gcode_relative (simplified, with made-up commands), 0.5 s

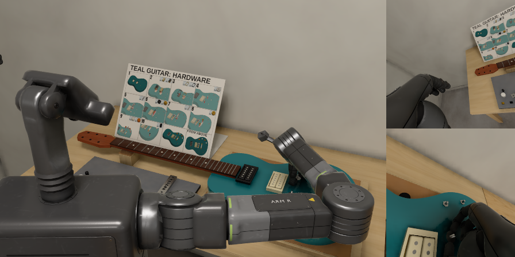R 437 -570 47, 0 0 -100, 70 -72 0, 10, tips 16 29 106, 19 63 108, 7 45 63, -10 43 56, -22 41 51. L 388 268 461, 1 -1 -100, -100 0 -1, 96, tips 15 12 123, 21 -106 124, 4 -106 125, -13 -107 122, -28 -104 102. Base. Camera -529 -264 817, 86 2 -51, 1 -100 -2

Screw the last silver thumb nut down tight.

T1 G91 G1 X0.0 Y0.0 Z0.0 A0.0 B0.0 C0.0 S17.1
T1 M100 (thumb) 1.0 -2.7 0.0
T1 M100 (index) -1.8 5.8 -0.4
T1 M100 (middle) -0.5 -1.1 9.7
T1 M100 (ring) 0.2 -2.5 8.1
T1 M100 (little) 0.4 -1.9 6.2
T2 G91 G1 X-0.2 Y-0.4 Z0.1
